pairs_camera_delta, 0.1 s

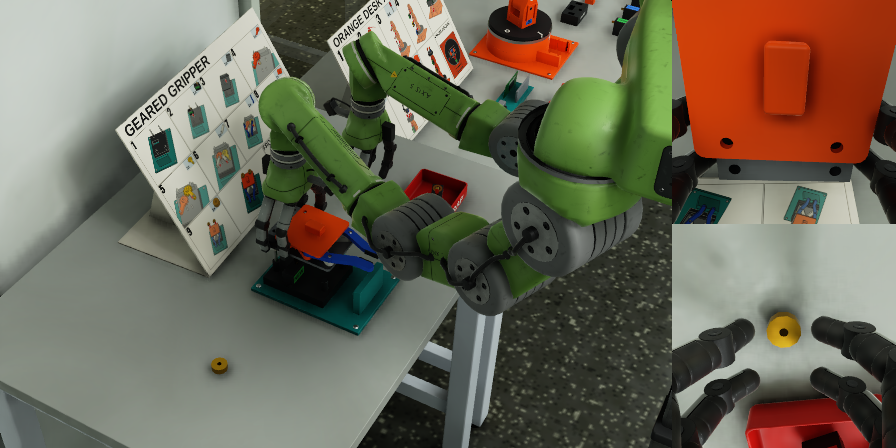R 56 -88 1938, 1 74 67, 56 -56 61, 34, tips 18 -25 146, 18 25 147, -18 25 147, -18 -25 146. L -72 8 1752, 0 74 67, -50 58 -64, 89, tips 18 54 147, 18 -52 147, -18 -51 147, -18 54 147. Base. Camera 2130, 0 -74 -67

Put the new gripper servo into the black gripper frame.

R: position x=-1 y=+1 z=+0 grip=+1 thumb thumb_x=+0 thumb_y=+0 thumb_z=+0 index index_x=+0 index_y=+0 index_z=+0 middle middle_x=+0 middle_y=+0 middle_z=+0 ring ring_x=+0 ring_y=-1 ring_z=+1 | L: position x=-1 y=+1 z=-1 rotation rx=-0.1 ry=+0.1 rz=-0.1 grip=-15 thumb thumb_x=+0 thumb_y=-18 thumb_z=+0 index index_x=+0 index_y=+25 index_z=-2 middle middle_x=+0 middle_y=+26 middle_z=-1 ring ring_x=+0 ring_y=-25 ring_z=-1 | base forward=+0 left=+0 turn_left=+0.0
